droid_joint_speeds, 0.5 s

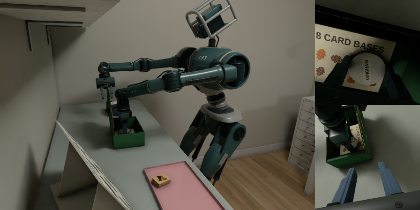R joints 77 42 -73 61 120 -78 -71, 588 -206 180, 3 70 -71, 99 -9 -4, 40. L joints 84 -3 -110 52 98 -71 51, 534 -24 27, -1 0 -100, -8 -100 0, 59. Torso joints 378. Base. Camera 769 1066 532, -35 -89 -30, -93 36 2

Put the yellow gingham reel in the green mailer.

[0.00, 0.00, 0.00, 0.00, 0.00, 0.00, 0.00, 0.64, 0.01, 0.01, 0.00, 0.01, 0.00, 0.00, 0.00, 0.34, 0.000, 0.000, 0.000, 0.000]
